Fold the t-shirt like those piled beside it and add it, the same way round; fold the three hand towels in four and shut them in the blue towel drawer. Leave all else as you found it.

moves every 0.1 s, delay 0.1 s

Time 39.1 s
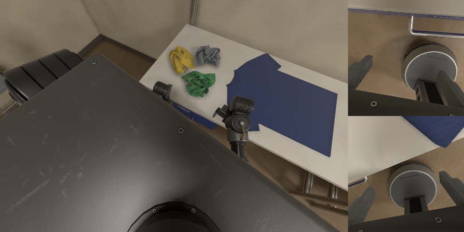C568 R570671308500600500578500437110e562632233 L484689339500600500578500437110e447638271 E539568

hold
E491498
E468492
E434483
E401474
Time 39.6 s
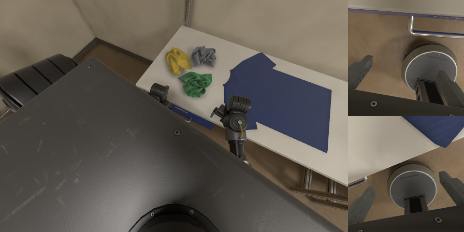C567 R565671312500600500581500442110e562632237 L477690337500600500581500442110e445639267 E536567

E376468
E364465
E367466
E385471
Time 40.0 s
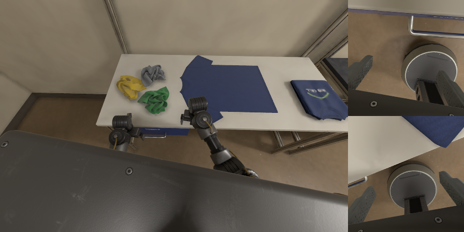C559 R519674332500600500599500489110e553634264 L430692311500600500599500489110e436641233 E507560

E416478
hold
hold
hold
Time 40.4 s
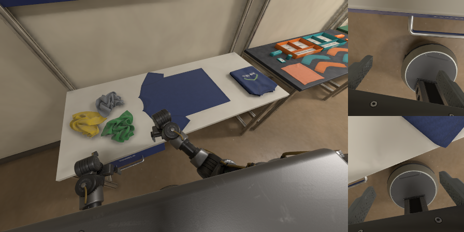C554 R483675331500600500597500524110e539636279 L407694281500600500597500524110e439643210 E487555

hold
hold
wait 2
R503497500 L500498500
R507492501 L500496499500500500495
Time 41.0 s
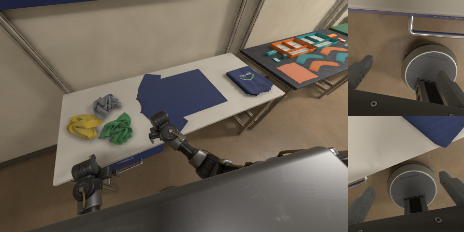C554 R482675330500600500597500525110e538636279 L406694279500600500597500525110e440643209 E486554

R515485501 L499492499
R520479502 L499491499500500500489
R522478502 L500493499
R516485502e496502489
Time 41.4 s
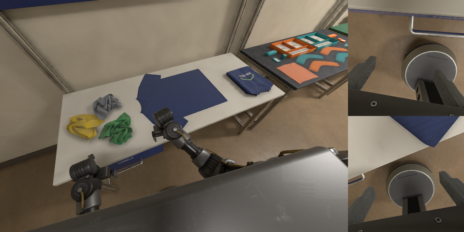C554 R488669331500600500597500525110e541637280 L406691279500600500597500525099e440643209 E486554

R509494501e490502485 L500499500
R502499499
hold
L500500500
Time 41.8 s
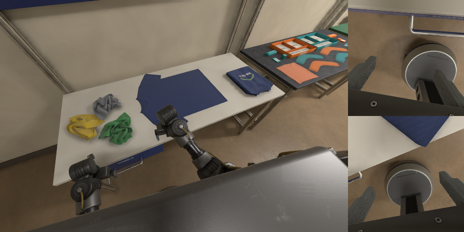C554 R491667331500600500597500525110e540637276 L406691279500600500597500525099e440643209 E486554

hold
hold
hold
B500500498
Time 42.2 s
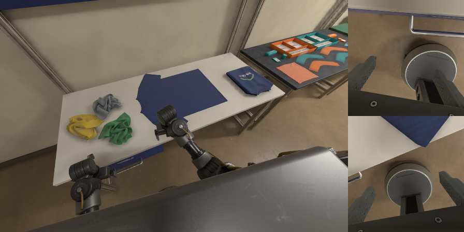C554 R491666331500600500597500525110e539637276 L406690279500600500597500525099e439643209 E486554

B501500492
B502500483
B504500475
L501500501 B505500467
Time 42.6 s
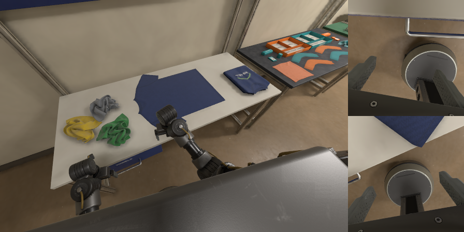C554 R491666331500600500597500525110e539637277 L406691279500600500597500525099e440643209 E486554

R501500501 B506500460
R501500500 B506500452
B508500444
L501499501 B509499438
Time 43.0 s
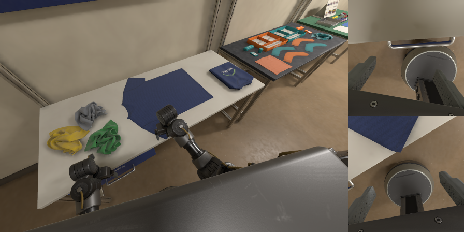C554 R491666331500600500597500525110e539637277 L406691279500600500597500525099e440643208 E486554

B510499432
B510499429
R501500500 B510499425
B511499420
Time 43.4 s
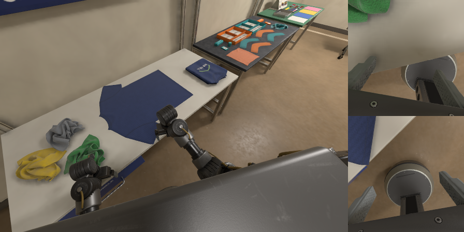C554 R491667331500600500597500525110e538637276 L406690279500600500597500525099e440643207 E486554

B512499416
B512499414
B512499415
B512499414
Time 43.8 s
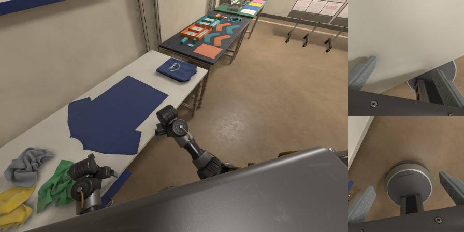C554 R491667331500600500597500525110e538637276 L406690279500600500597500525099e440643206 E486554

B512499415
B512499416
B512499417
B511499421
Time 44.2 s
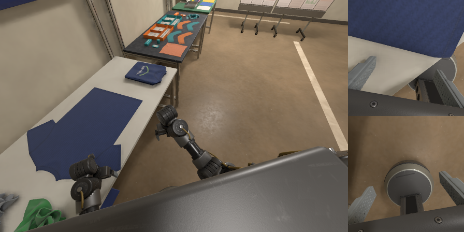C554 R491666331500600500597500525110e538637277 L406690279500600500597500525099e440643207 E486554

B511499425
B510499428
B509499434
R500500500 B508499440
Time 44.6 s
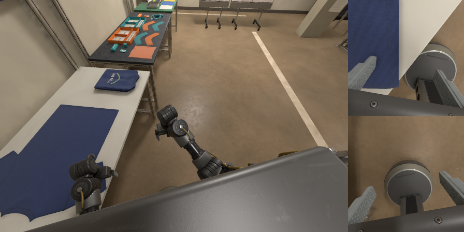C554 R491667331500600500597500525110e538637276 L406690279500600500597500525099e440643207 E486554

B508499446
B507499453
B505499461
B504499469
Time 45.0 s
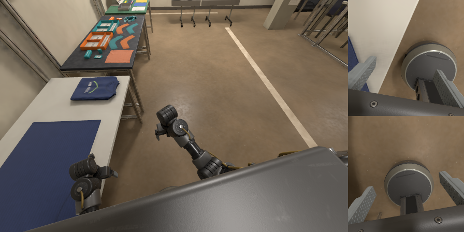C554 R491667331500600500597500525110e539637276 L406690279500600500597500525099e440643208 E486554

R499499499 L500500498 B503500475
B502500484
L499500499 B501500492
R499500499 B505500498
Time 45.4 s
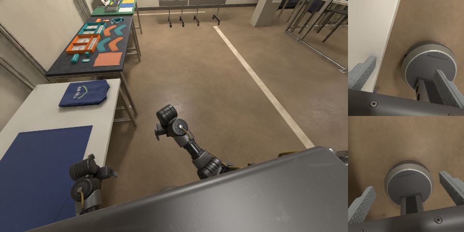C554 R491666331500600500597500525110e539637276 L406691279500600500597500525099e439643209 E486554

B514500500
B526500501
B537500502
B547500502
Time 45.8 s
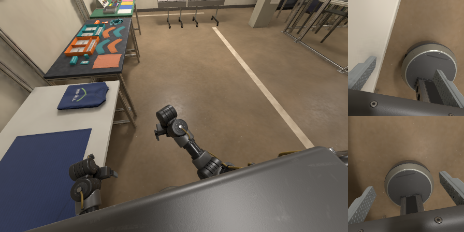C554 R491666332500600501597500525110e540638276 L406690280500600501597500525099e440643209 E486554

B557500502
B562500502
B567500501
B568500500
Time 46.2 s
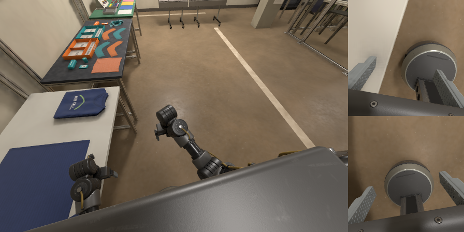C554 R491666331500600500597500525110e540637273 L406690279500600500597500525099e440643206 E486554

B568500500
B565500500
B560500500
B554500500
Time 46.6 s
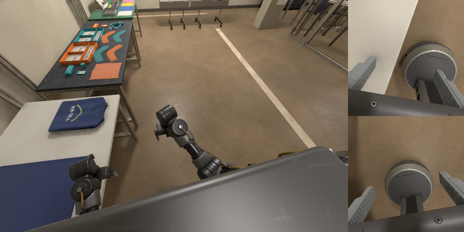C554 R491667331500600500597500525110e540637272 L406691279500600500597500525099e441643205 E486554

B545500500
B534500500
B522500500
B510500500
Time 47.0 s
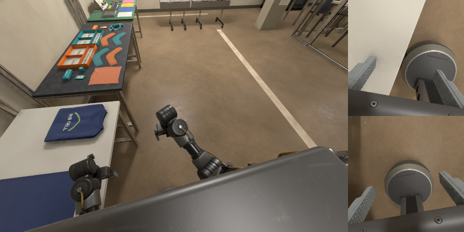C554 R491667331500600500597500525110e540637274 L406691278500600500597500525099e440643207 E486554

B502500502
B501500507
R500499499 B502500515
B503500524
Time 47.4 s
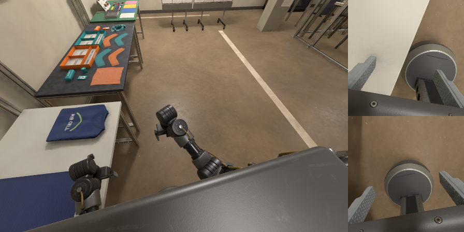C554 R491666332500600500597500525110e539638277 L406690279500600500597500525099e439643210 E486554

L499501501 B505500532
B506500539
R499499499 B507500547
B507500554
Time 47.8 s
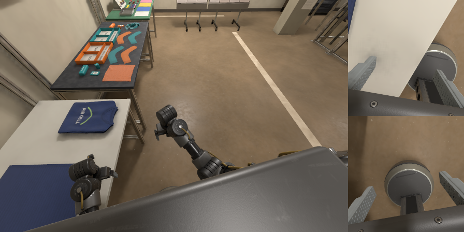C554 R491667331500600500597500525110e540637275 L406690279500600500597500525099e440643209 E486554

B508501559
B509501565
B511501570
R499500500 B511501574
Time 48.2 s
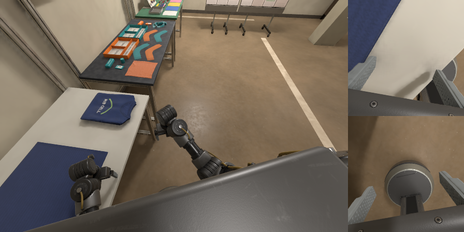C554 R491666331500600500597500525110e541637275 L406690279500600500597500525099e440643210 E486554

L499500499 B512501578
B512501580
B512501583
B512501586
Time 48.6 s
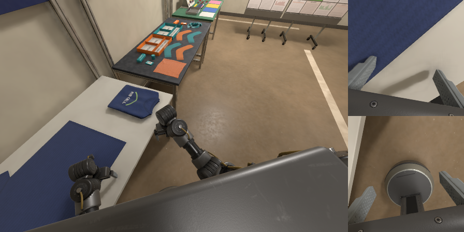C554 R490666331500600500597500525110e541637274 L406690278500600500597500525099e440643210 E486554

B513501588
B513501587
B513501587
B512501587
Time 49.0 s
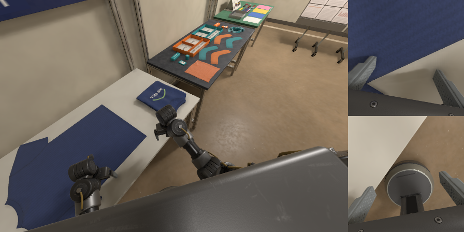C554 R490666331500600500597500525110e541637274 L406690278500600500597500525099e440643210 E486554

B512501585
B512501583
B512501579
B511501576
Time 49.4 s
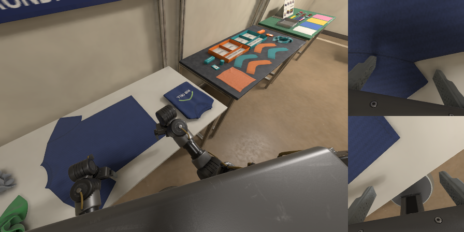C554 R490666331500600500597500525110e541637275 L406690278500600500597500525099e440643210 E486554

B511501573
B510501568
L500500500 B509501562
B508501555
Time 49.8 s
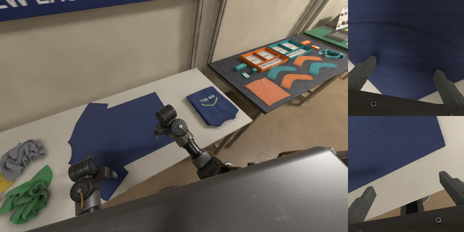C554 R491666331500600500597500525110e541637275 L406691278500600500597500525099e440643210 E486554

R501500500 B507501549
B506501543
L501500500 B505501537
B505501530
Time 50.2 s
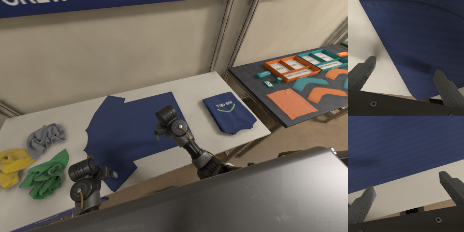C554 R491666331500600500597500525110e540637275 L406691279500600500597500525099e440643210 E486554

B503500521
R501500500 L501499501 B502500514
R502500500 L501499501 B501500507
hold
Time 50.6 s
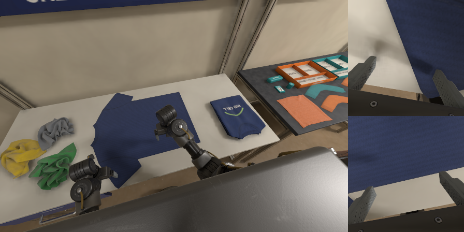C554 R491667331500600500597500525110e540637276 L406691279500600500597500525099e440643209 E486554

hold
hold
R504500500500500500460 L501499500500500500460
R510500501501500500460 L502498499501500500500
R520501503502500500460 L505497498502500501500
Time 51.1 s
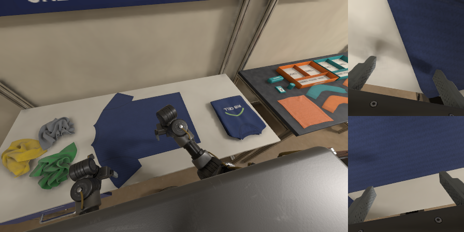C554 R491667331500600500597500525110e540637276 L406690279500600500597500525099e440643209 E486554

R525501504502500501500 L507496498503500501500
R520501502501500501460e508504492
Re497501492 L502499499
R502501500500500499483e492500493 L500500499500499500467
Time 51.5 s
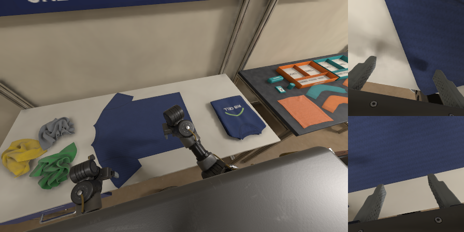C554 R499667332499600502597501525070e544639274 L408689278499600503597500525094e441642207 E486554

R512503502501500500500e500502491 L503499499502499500500
R528505504503499500500e510505487 L508497498503499501500
R528504503e507504486 L509496498503500501500
R516502501e497501490
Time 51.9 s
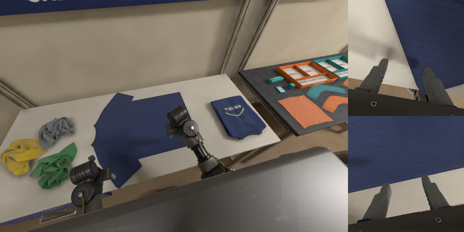C554 R505668333499600504597500526053e545640270 L410689278499600505597500526061e443642205 E486554

Re490499494
R508503502501500500500 L501500500501500500500
R522508503502500500497e505503488 L506499499503499500505
R535512504503500501497e511504485 L512498497505499501500
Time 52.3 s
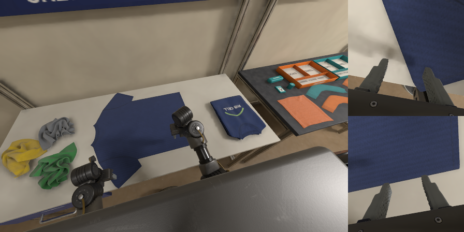C554 R509669334499600505597500526053e543640266 L411688278498600507597500526061e443642203 E486554

R539514503504500501500e513504484 L516497497505499502500
R536515503504500501500e516505484 L516498497504500501493
R532516503504500501496 L514500497502500500486
R528519503504499501500 L513502498
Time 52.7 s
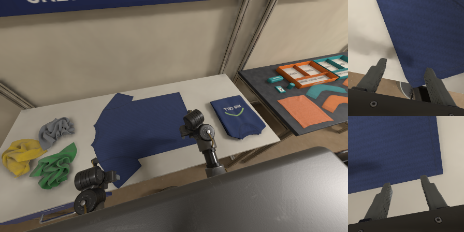C554 R522674335497600510597500526050e546642261 L415687277496599513596501527062e443641197 E486554

R527522502503499500496 L514502498500500500495
R524524501 L514502498
R520524500 L513502497
R513520500 L510502498
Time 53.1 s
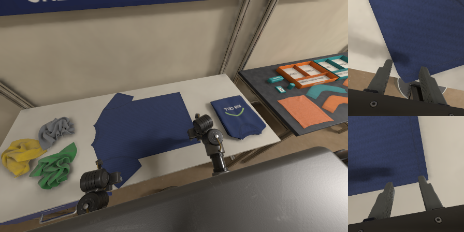C554 R533682336496599513596500527042e553643256 L421688276496599513596500527047e441640193 E486554

R508515500 L507502499
R504508500
R502504500
hold
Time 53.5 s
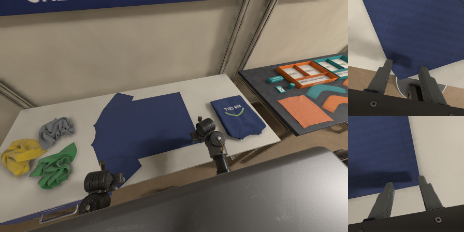C554 R537688336496599513596500527042e556643255 L424689275496599513596500527047e439639191 E486554

hold
hold
R499500499 L500501500
R499502499 L500502500
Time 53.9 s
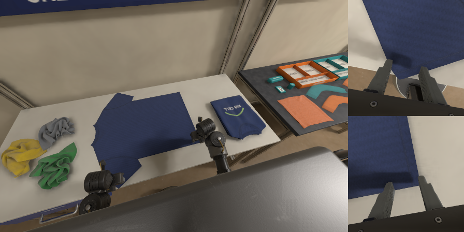C554 R537689336496599513596500527042e556643255 L424689275496599513596500527047e439639192 E486554

R500504499499500500500 L501504500499500500500
R501506500 L501505500
R500506500 L501506501498500500500
R500506499499500499500 L500506501
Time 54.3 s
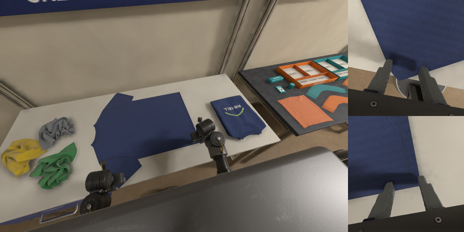C554 R537690336496599512596500527042e556643255 L424690275496599512596500527047e438639192 E486554

R500506499498500499500 L500506501499500499500
R500506500 L500506500499500499500
R499505500 L501505500
R500503499 L501503501499500500497
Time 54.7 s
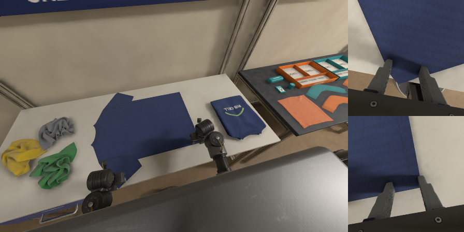C554 R537693336497599510596500527042e557643256 L424693276497599510596500527047e439640193 E486554

R500502499499500500497
L500502500
hold
hold
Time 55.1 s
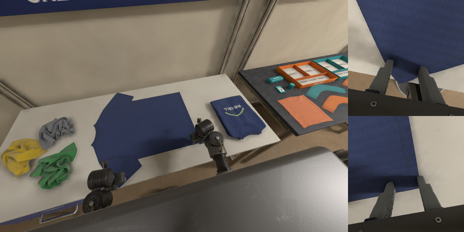C554 R537693336497599510596500527039e557643256 L425693276498599510596500527044e439640194 E486554

hold
hold
R499502500500500500495 L500502500500500501494
R499502500500500500490 L500502500500500501490
R498502499
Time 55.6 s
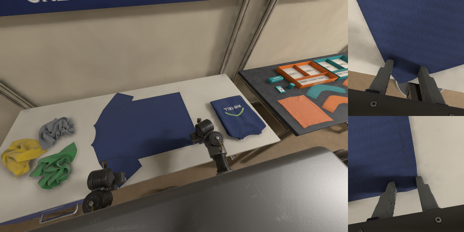C554 R537693336497599510596500527035e557643256 L425693276498599510596500527044e439640194 E486554

R498502499500500500494 L499502500500500500490
L499502500500500500492
R499502500500500500495 L499502499499500500490
L499502499499500501495
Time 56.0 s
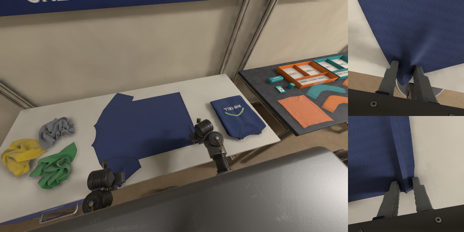C554 R536693336498599510596499527024e558643256 L425693276498599511596499527026e440640194 E486554

R498502499
L499502500
L499502500500500500500
hold
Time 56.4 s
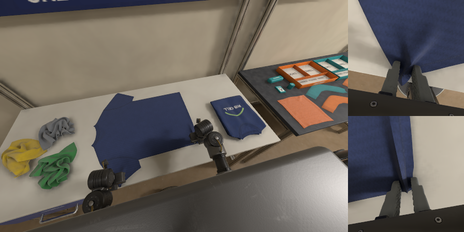C554 R536693335498599510596499527019e558643256 L425693276497599510596500527022e438640194 E486554

R500502500500500501495 L499502500500500500494
R499502500
hold
R499502499
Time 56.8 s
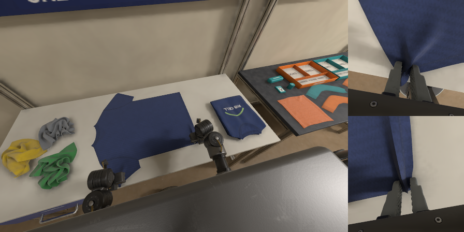C554 R536693336497599510596500527014e557643256 L424693276498599510596500527016e439640194 E486554

R499502499500500500495 L500502500500500501494
hold
R499502499499500500497 L499502499500500500497
R498502499
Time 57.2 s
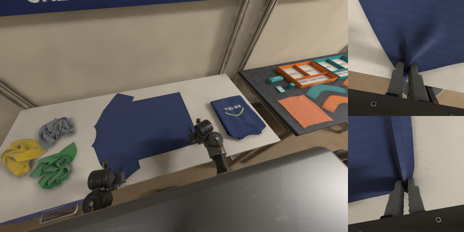C554 R535693335497599511596500527009e557643256 L425693276497599510596500527010e438640194 E486554

hold
hold
R499502500
R499502500500501500490
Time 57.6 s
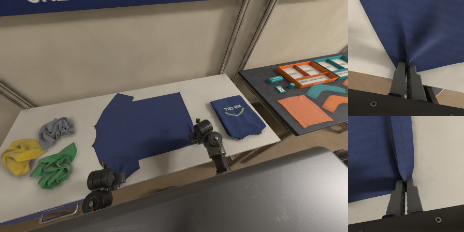C554 R535693335497599510596500527006e557643256 L424693276497599510596500527006e439640194 E486554

hold
R499502500500500500500
hold
hold
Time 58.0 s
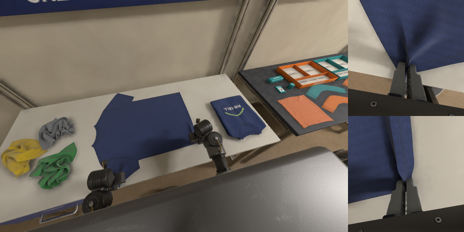C554 R535693335497599510596500527004e557643256 L424693276498599510596500527006e439640194 E486554

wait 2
Le486500499
Le479500499
L499502500499500500495e477500501
Le480500503
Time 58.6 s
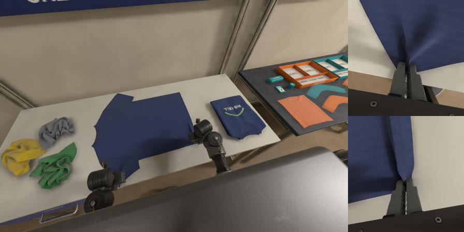C554 R535693335497599510596500527004e557643256 L424693276498599510596500527006e435640194 E486554

Le480500504
Le480500505
Le480500507
Le480500509
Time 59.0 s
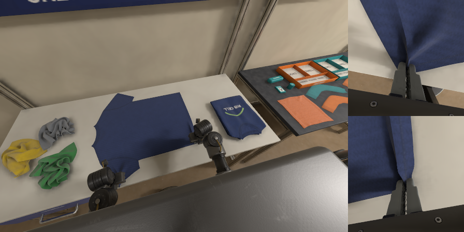C554 R535693335497599510596500527004e557643256 L424693276498599510596500527004e428640195 E486554

Le479500511
Le480500513
L500502500e480499515
R500500499501500500500 L500500499501500501500e482498510
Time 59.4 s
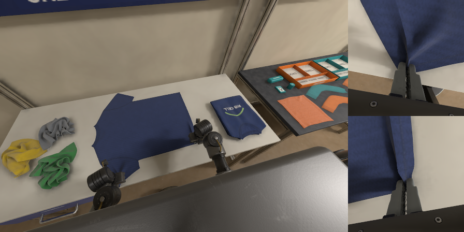C554 R535693335497599510596500527004e557643256 L424693276498599510596500527004e421640199 E486554

R499497499502500501500 L500497498502500501500e487497501
R499492497504500501500 L501492496504500501500e489496491
R498488494506500502500 L503487493507500502500e486493485
R499486489506500502500 L504485490509500502500e483490480
